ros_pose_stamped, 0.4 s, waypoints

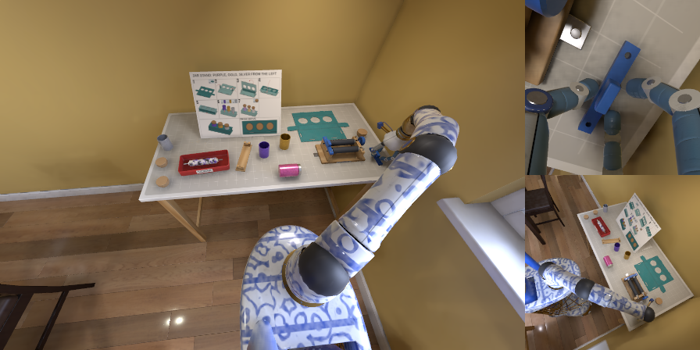R 524 -455 23, 21 0 -98, -2 -100 0, 32, tips 0 -24 147, 21 12 147, -21 12 147. Base. Camera 13 144 643, 57 -5 -82, -9 -100 0
pose: {position: {x: 0.5236, y: -0.4546, z: 0.0232}, orientation: {x: -0.994, y: 0.009, z: -0.106, w: 0.001}}
gripper: {position: 0.0320}
thumb: {thumb_x: 0.0000, thumb_y: -0.0239, thumb_z: 0.1469}
index: {index_x: 0.0206, index_y: 0.0118, index_z: 0.1468}
middle: {middle_x: -0.0211, middle_y: 0.0122, middle_z: 0.1467}
base: {forward: 0.0000, left: 0.0000, turn_left: 0.000}

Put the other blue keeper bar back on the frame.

pose: {position: {x: 0.5234, y: -0.4544, z: 0.0239}, orientation: {x: -0.994, y: 0.009, z: -0.106, w: 0.001}}
gripper: {position: 0.0204}
thumb: {thumb_x: 0.0000, thumb_y: -0.0174, thumb_z: 0.1469}
index: {index_x: 0.0156, index_y: 0.0088, index_z: 0.1468}
middle: {middle_x: -0.0161, middle_y: 0.0092, middle_z: 0.1467}
base: {forward: 0.0002, left: 0.0000, turn_left: 0.001}
